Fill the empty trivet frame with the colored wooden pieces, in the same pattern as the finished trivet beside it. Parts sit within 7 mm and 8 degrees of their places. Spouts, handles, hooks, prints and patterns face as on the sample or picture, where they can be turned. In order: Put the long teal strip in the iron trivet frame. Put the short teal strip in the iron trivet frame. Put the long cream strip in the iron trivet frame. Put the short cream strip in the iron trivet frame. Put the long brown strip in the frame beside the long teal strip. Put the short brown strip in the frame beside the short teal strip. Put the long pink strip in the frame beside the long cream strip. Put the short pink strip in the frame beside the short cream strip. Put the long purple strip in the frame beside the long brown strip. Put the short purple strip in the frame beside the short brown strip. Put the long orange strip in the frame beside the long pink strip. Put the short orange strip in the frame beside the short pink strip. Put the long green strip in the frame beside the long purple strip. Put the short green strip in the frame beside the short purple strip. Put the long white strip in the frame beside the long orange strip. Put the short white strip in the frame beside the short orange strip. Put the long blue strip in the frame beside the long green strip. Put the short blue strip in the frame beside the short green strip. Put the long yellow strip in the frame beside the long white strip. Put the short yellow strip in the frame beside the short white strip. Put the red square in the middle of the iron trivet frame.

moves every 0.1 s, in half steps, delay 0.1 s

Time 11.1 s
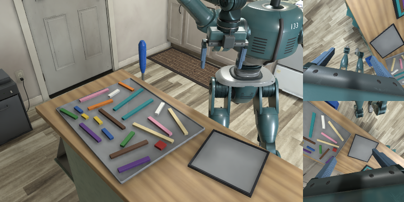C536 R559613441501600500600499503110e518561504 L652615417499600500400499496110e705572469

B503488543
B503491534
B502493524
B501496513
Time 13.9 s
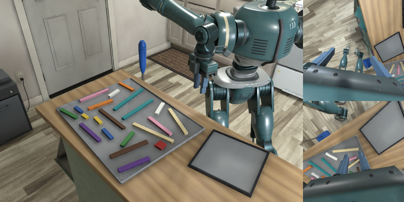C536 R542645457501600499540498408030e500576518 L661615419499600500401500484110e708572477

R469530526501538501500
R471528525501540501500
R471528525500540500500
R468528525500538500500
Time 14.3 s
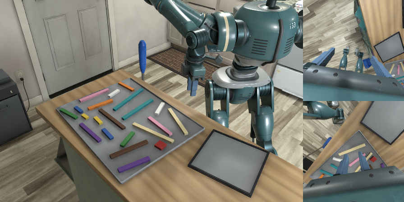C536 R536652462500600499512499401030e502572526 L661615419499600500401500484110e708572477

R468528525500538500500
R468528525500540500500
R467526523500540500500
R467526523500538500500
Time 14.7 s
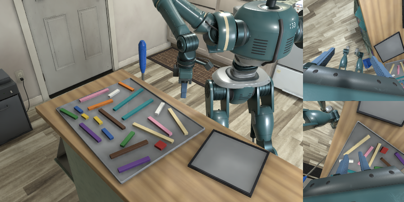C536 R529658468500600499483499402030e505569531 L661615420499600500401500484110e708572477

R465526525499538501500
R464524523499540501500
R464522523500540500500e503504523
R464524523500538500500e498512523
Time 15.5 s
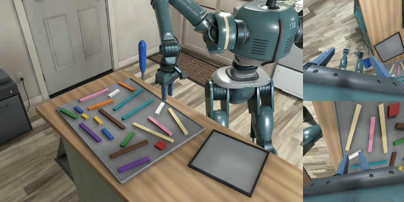C536 R513668478500600499431499428030e508568539 L661615419499600500401500484110e708572477

R461520521500540500500
R462516519500536500500
R476510513500522500500
hold
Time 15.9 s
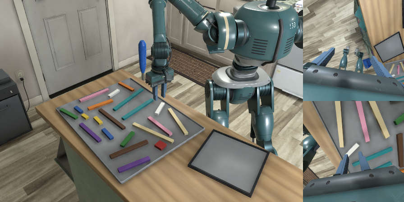C536 R506672482500600499415499447030e509567539 L661615420499600500401500484110e708572477

hold
hold
hold
R482508507501516501500
R465514516501532499500
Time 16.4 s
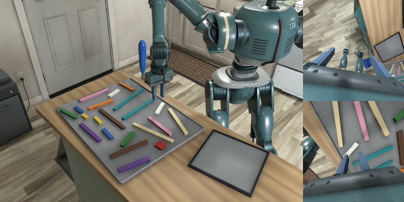C536 R506672482499600499415499448030e509567539 L661615420499600500401500484110e708572477

R457516519501540499500
R457516519500540500500
R457516519500540500500
R457514519500538500500
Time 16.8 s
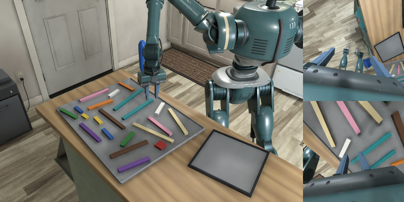C536 R497675487500600500403500474030e509568539 L661615420499600500401500484110e708572477

R455512518500538500500
R455512518500540500500
R455512518500540500500
R455510518500540500500
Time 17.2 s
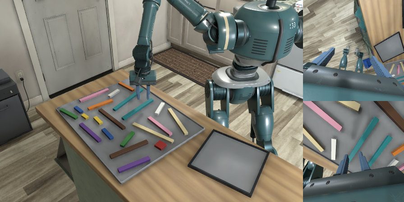C536 R487678491500600500400500504030e507569539 L661615420499600500401500484110e708572477

R454508517500538500500
R454506517500538500500
R454506517501540501500
R454506514501540501500
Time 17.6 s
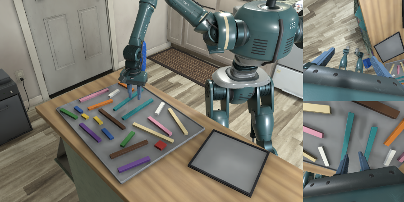C536 R477680495500600499405501532030e506571538 L661615420499600500401500484110e708572477

R456504514500536500500
R462502511500530500500e492514503
R470502508500522500500
R482502505500516500500
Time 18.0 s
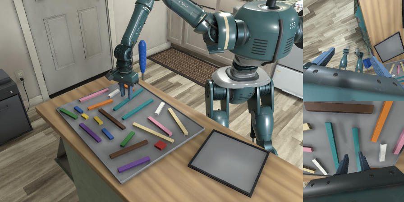C536 R469681497500600500416500555030e504573538 L661615420499600500401500484110e708572477

R492500503
hold
hold
hold
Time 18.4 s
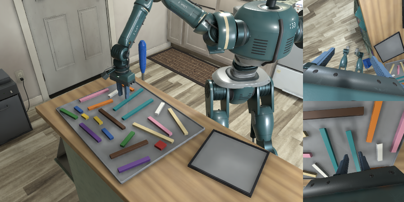C536 R467681498500600500419500559030e504573538 L661615420499600500401500484110e708572477

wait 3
R499522499
R497542497
R498542496501498501500
R499528499
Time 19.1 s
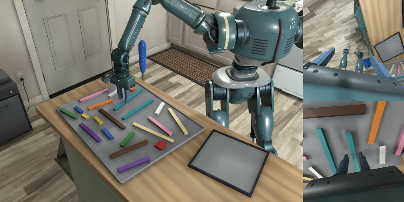C536 R466687497500600500419500558030e501577535 L661615419500600500401500484110e708572477

R500512500500500500500
R500504500
R500500500
R500500500500500500480
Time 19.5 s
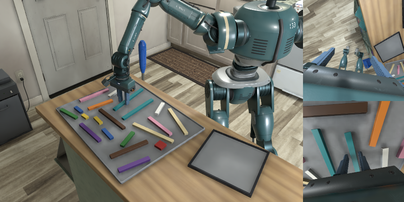C536 R466689497500600500419500558030e500578534 L661615420500600500401500484110e708572477

hold
hold
hold
hold
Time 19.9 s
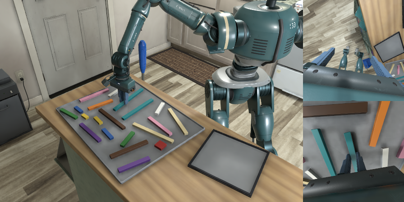C536 R466689497500600500419500558016e500578534 L661615420499600500401500484110e708572477

hold
R500480500500500500494
R504462498
R524458490500492500500
R546466475500482500500
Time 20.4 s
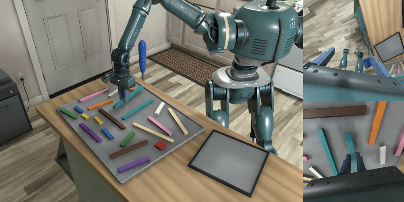C536 R468683496500600500417500556016e503574536 L661615420500600500401500484110e708572477

R573476459501472501500
R591484448501466501500
R599492445500464500500e509480476
R599498445500464500500e504490473
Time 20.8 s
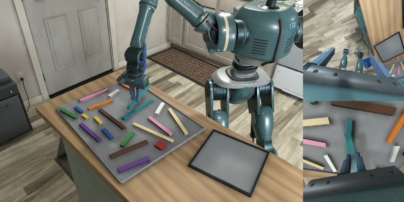C536 R486679486499600500407499536016e507567532 L661615419500600500401500484110e708572477

R599500445501462499500e499494463
R601500447501462499500
R601500447500464500500
R599500445500464500500
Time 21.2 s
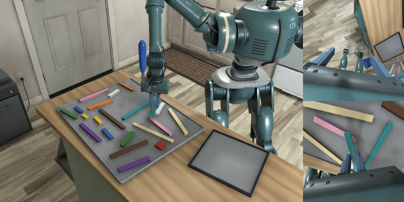C536 R507679474498600501400498509016e506566522 L661615419500600500401500484110e708572477

R596502445501464499500
R596502445501462499500
R599500445500462500500
R598500447500464500500
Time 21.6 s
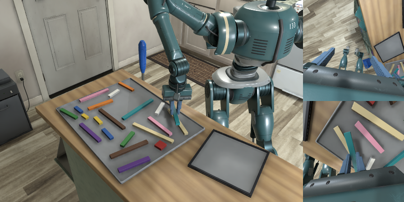C536 R526679464498600502401498485016e503571513 L661615419500600500401500484110e708572477

R582500451500470500500e463588446
R566500460499474499500
R557498466499478499500e489560454
R557498466500478500500e517512433
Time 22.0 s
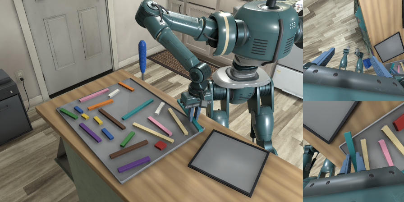C536 R544679453497600501407498462016e496590498 L661615420500600500401500484110e708572477

R561498465501478499500e545466418
R566500463501476499500e556458415
R571500460501474499500e560472417
R584500453501468499500e574476411
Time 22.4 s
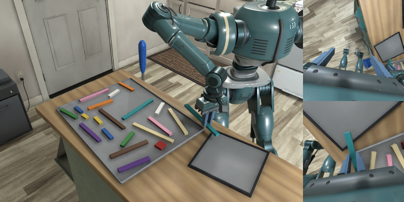C536 R557679445496600502415498447016e507583480 L661615420500600500401500484110e708572477

R598500447501464499500e588478407
R603500444500462497500
R599504445500464497500
R589514450501468499500
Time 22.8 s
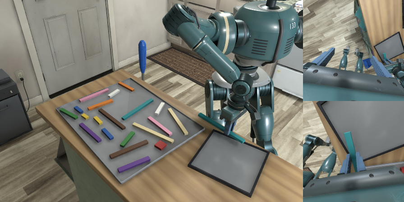C536 R578679434496600502432499426016e526581462 L661615419500600500401500484110e708572477

R574518460501472499500
R552516472499480499500
R528508482499488499500e519516483
R511502491
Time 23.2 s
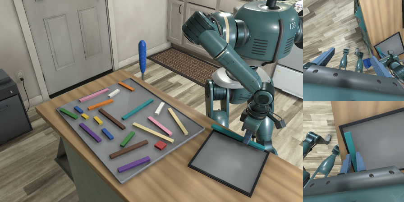C536 R590683427496600502444500417016e537584453 L661615420500600500401500484110e708572477

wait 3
R500500500
hold
hold
R501518501500502500500e500514494
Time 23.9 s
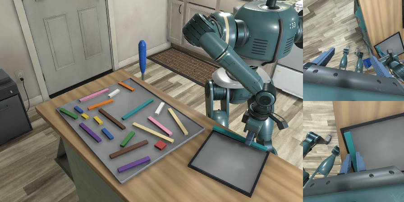C536 R590683427497600502445500417016e537585453 L661615420499600500401500484110e708572477

R504534501e503526489
R506528500499502499500e501524490
R508510497e500512494
R504502498498500496500
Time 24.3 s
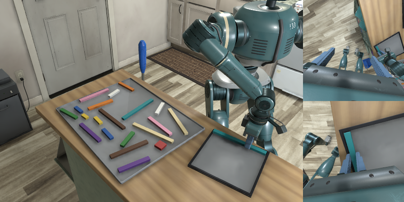C536 R591688427497600502444500417016e537589451 L661615419499600500401500484110e708572477

R501502501496500493500
R502502504
R502500507
hold
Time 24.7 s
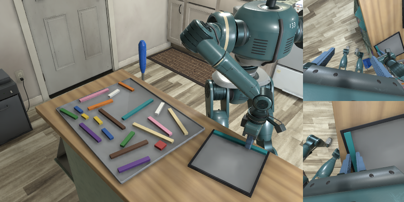C536 R591688427500600499444500417016e536589452 L661615420500600500401500484110e708572477

R500500503500500500510
R500500503500500500508
hold
hold
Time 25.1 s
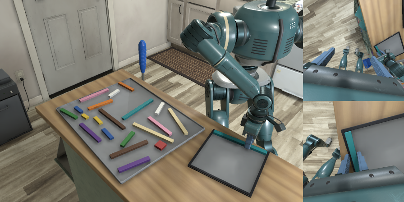C536 R591688428500600499444499417024e536589452 L661615419499600500401500484110e708572477

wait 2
R500486500
R497470503500498500506
R480464512500492500500
R458468524500484500500
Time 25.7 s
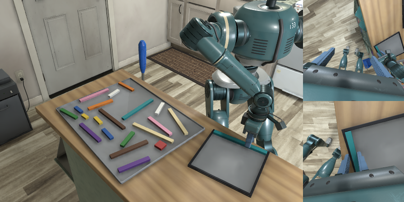C536 R591684428500600499445499417024e533586455 L661615419499600500401500484110e708572477

R433474538500474500500
R415482549500466500500e407508566
R411490553500464500500
R408496553501464501500
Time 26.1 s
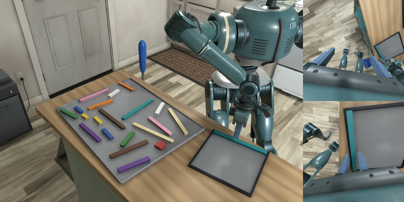C536 R576679437501600499463499407030e515587468 L661615420499600500401499484110e708572477

R408500553501464501500
R412500551500464500500
R426500543499470501500
R440500534500478503500
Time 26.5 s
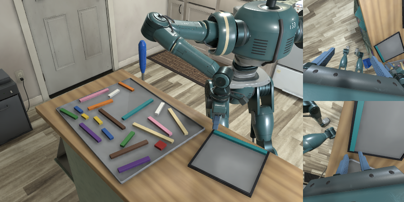C536 R557679449501600499488499401030e497599490 L661615420499600500401499484110e708572477

R448500528500480503500
R448500528500478503500e474648591
R444500532500476503500e494654596
R434502537500476503500e512628600
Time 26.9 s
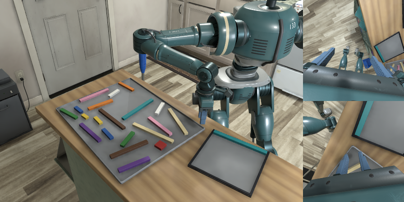C536 R547679455501600499505499400030e491628510 L661615419499600500401500484110e708572477

R425500541500474503500e522594604
R415500549501470501500e522556610
R406500552503466503500e524534606
R404500555502464504500e531526601
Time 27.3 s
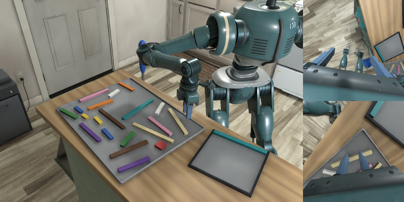C536 R531679465502600499525498403030e497643533 L661615420499600500401500484110e708572477

R404500555500464503500e535518591
R404500555500464503500
R404500555502464504500
R404500555502464504500e531502557
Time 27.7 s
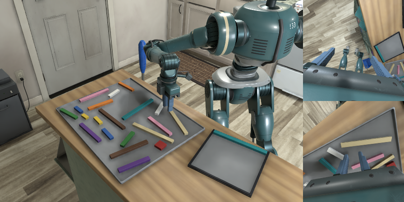C536 R514679475502600499547498412030e502646547 L661615420499600500401499484110e708572477

R409504552501466501500e528502546
R416514547501468501500e522496541
R433518538500474503500
R453514527500482503500
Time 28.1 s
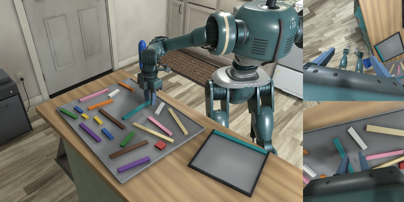C536 R495681487501600499568498427030e508646558 L661615420499600500401500484110e708571477

R472508515501490501500
hold
hold
hold
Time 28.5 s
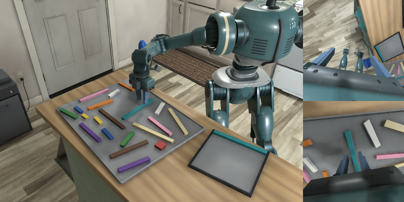C536 R488683491501600499574499433030e510645560 L661615419499600500401500484110e708572477

hold
hold
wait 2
R500516503
R500532506
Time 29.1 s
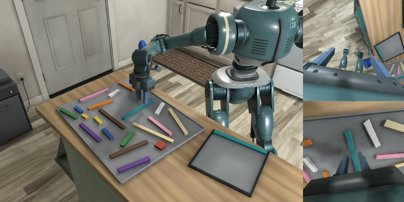C536 R488684491500600500574499433030e510645561 L661615419499600500401500484110e708572477

R500534506503500500500
R500524503
R500512500500500500500
hold
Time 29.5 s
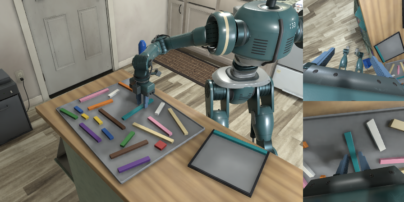C536 R489689491500600501574500433030e511646562 L661615419500600500401500484110e708572477

hold
R500500500500500500480
hold
hold
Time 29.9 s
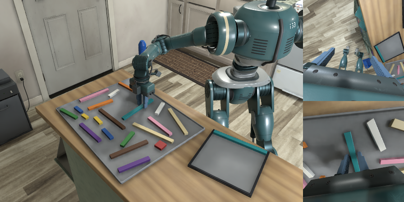C536 R489689491500600500574500433021e511646562 L661615419500600500401500484110e708572477

hold
hold
R500500500500500500494
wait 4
R500480500
R503462497
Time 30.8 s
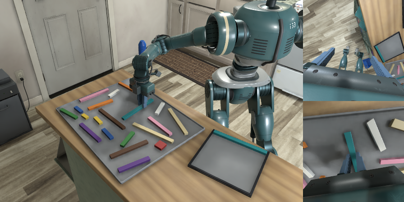C536 R488688491500600500574500433016e511646562 L661615419500600500401500484110e708572477

R518458484
R537466467500498500500
R560476446500496500500
R575484433500494500500
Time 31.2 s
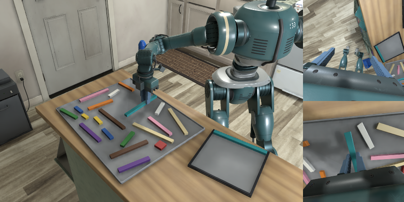C536 R496680485500600500575500434016e506644556 L661615420500600500401500484110e708572477

R580490427
R582496426499496499500
R582500426499494499500
R582500429500494497500
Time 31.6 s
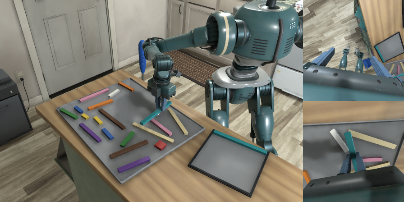C536 R511679471500600500577501436016e500643544 L661615420500600500401500484110e708572477

R582500426500496497500
R583500425499496499500
R583500425499494499500
R580502427499494499500
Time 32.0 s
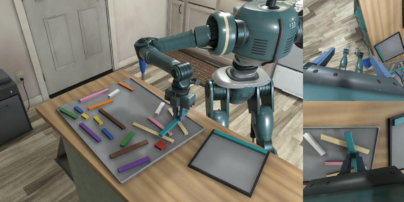C536 R530679453500600501580501440016e491628516 L661615420500600500401500484110e708572477

R580504427500496497500
R580506427500496497500
R576514432499496499500e552394376
R569522439499496499500e564420392
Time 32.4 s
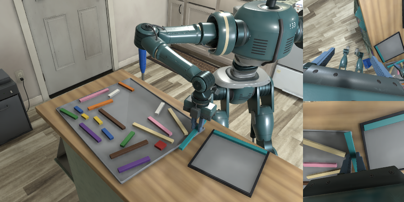C536 R546681437499600501582501442016e497602488 L661615419500600500401500484110e708571477

R551520455e555448422
R532512470e540466452
R515506484500498497500e519484477
R504502493499498499500
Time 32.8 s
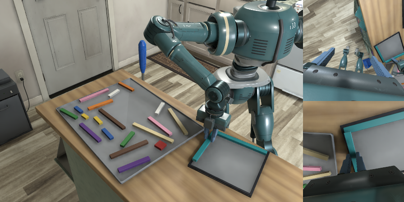C536 R554684430500600501582501443016e506593475 L661615420499600500401500484110e708572477

hold
hold
hold
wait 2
R500498494
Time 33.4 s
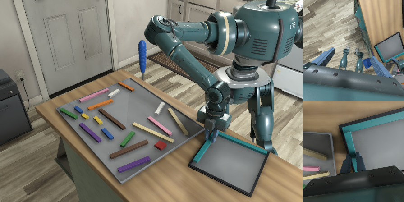C536 R554684430500600500583500444016e506593476 L661615420500600500401500484110e708572477

R498498490499500501500
R494510494
R492522503e503500497
R496520507e507492496
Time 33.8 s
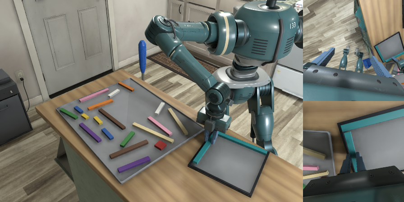C536 R553686429499600500583500444016e507593475 L661615419499600500401500484110e708572477

R502508507e506488497
R502506504e501496499
R500510503e503500497
R497510503501500499500
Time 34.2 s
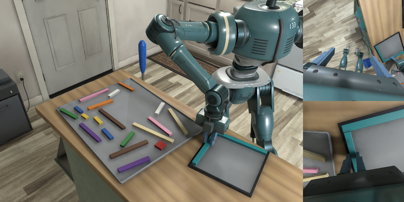C536 R553688430499600499583500444016e508592474 L661615419500600500401500484110e708572477

R494504503
hold
R496500502500500500510
R497500500501500501508
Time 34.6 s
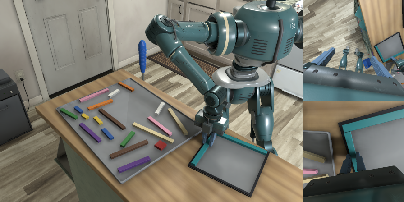C536 R552688430500600499583499444018e507593475 L661615419499600500401500484110e708572477

hold
hold
R500500500
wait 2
R500484500
